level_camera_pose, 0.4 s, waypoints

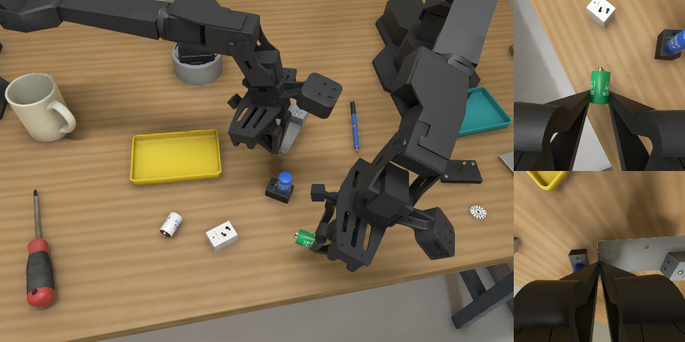R 41 515 415, 24 96 -11, 43 0 90, 0. L 98 514 252, -35 94 -2, 33 14 93, 20. Camera 580, 2 81 59, 100 -2 0
R510629354524596489543500590000 L525629313465594498533514593020

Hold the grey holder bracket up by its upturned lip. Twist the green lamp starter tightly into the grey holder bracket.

R508622351523597488566493575000 L524623314459591494553529580010
